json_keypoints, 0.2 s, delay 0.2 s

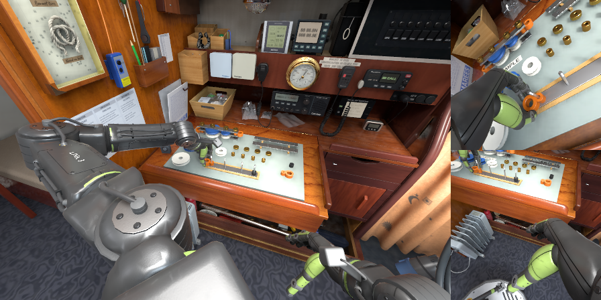R 281 141 64, -42 30 -86, 73 67 -12, 96, tips 15 -12 123, 21 106 124, 4 106 125, -13 107 122, -28 104 102. L 277 598 31, 0 0 -100, -73 -68 0, 24, tips 16 -26 125, 24 -66 126, 7 -64 125, -10 -43 56, -22 -42 51. Base. Head 59 38. Camera 63 78 530, 40 67 -62, 86 -51 0
{"right": {"points": [331.0, 104.9, 166.5, 238.5, 102.1, 70.6, 323.3, 179.9, 56.6], "thumb": [15.0, -12.0, 123.1], "index": [21.1, 105.7, 124.2], "middle": [4.0, 106.3, 125.3], "ring": [-12.5, 106.7, 121.6], "little": [-28.1, 104.4, 102.2]}, "left": {"points": [276.7, 598.3, 150.7, 261.1, 583.5, 30.6, 293.3, 613.4, 30.7], "thumb": [15.6, -25.9, 124.5], "index": [23.8, -66.0, 125.8], "middle": [6.6, -63.9, 124.9], "ring": [-10.1, -42.9, 55.7], "little": [-22.0, -42.0, 50.6]}, "base": [0.0, 0.0, 0.000], "head": [1.037, 0.672]}

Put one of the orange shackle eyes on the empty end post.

{"right": {"points": [331.3, 105.0, 166.4, 238.6, 102.2, 70.7, 323.5, 180.0, 56.5]}, "left": {"points": [276.9, 598.2, 150.7, 259.7, 581.9, 30.6, 295.1, 614.9, 30.8], "thumb": [15.5, -22.4, 124.5], "index": [23.9, -69.3, 125.7], "middle": [6.5, -67.0, 125.0], "ring": [-10.4, -42.3, 55.8], "little": [-21.3, -41.3, 51.1]}, "base": [0.1, -0.1, 0.000]}
